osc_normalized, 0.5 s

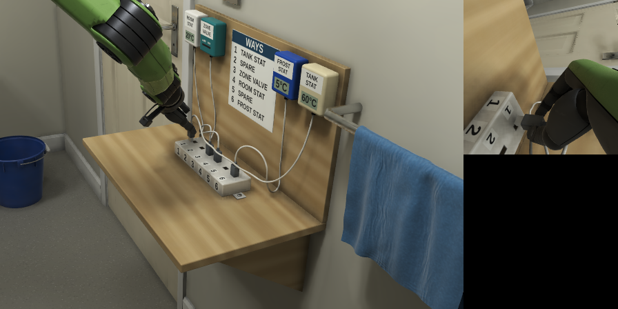R 363 -548 76, 26 -62 -74, 90 43 -5, 6, tips 16 32 124, 16 61 125, 7 44 66, -10 42 58. Camera -921 -513 621, 90 -10 -43, -9 -99 6

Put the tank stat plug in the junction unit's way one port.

[0.017, -0.050, -0.009, -0.006, -0.019, -0.001, 1.00, 0.000, 0.000, 0.000, 0.000, 0.000, 0.000, 0.000, 0.000, 0.000, 0.000, 0.000, 0.000]
